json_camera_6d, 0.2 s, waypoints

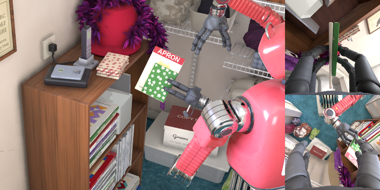R 284 -193 1847, -7 85 52, -93 14 -35, 126, tips 18 -74 147, 18 74 147, -18 74 147, -18 -74 147. L 113 -41 1942, -88 -44 16, -13 -10 -99, 13, tips 19 16 145, 18 -13 145, -18 -13 146, -18 16 146. Camera 1263, 7 -85 -52
{"right": {"position": [0.284, -0.193, 1.847], "rotation": [0.369, 0.510, -0.777, -0.927, 0.139, -0.348], "gripper": 0.126, "thumb": [0.018, -0.074, 0.147], "index": [0.018, 0.074, 0.147], "middle": [-0.018, 0.074, 0.147], "ring": [-0.018, -0.074, 0.147]}, "left": {"position": [0.113, -0.041, 1.942], "rotation": [-0.452, 0.892, -0.028, -0.132, -0.098, -0.986], "gripper": 0.013, "thumb": [0.019, 0.016, 0.145], "index": [0.018, -0.013, 0.145], "middle": [-0.018, -0.013, 0.146], "ring": [-0.018, 0.016, 0.146]}}

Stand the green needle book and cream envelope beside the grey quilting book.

{"right": {"position": [0.284, -0.193, 1.847], "rotation": [0.369, 0.510, -0.777, -0.927, 0.139, -0.349], "gripper": 0.126, "thumb": [0.018, -0.074, 0.147], "index": [0.018, 0.074, 0.147], "middle": [-0.018, 0.074, 0.147], "ring": [-0.018, -0.074, 0.147]}, "left": {"position": [0.118, -0.025, 1.970], "rotation": [-0.393, 0.911, 0.127, -0.221, 0.040, -0.975], "gripper": 0.000, "thumb": [0.019, -0.018, 0.125], "index": [0.018, 0.031, 0.113], "middle": [-0.018, 0.031, 0.112], "ring": [-0.018, -0.030, 0.113]}}
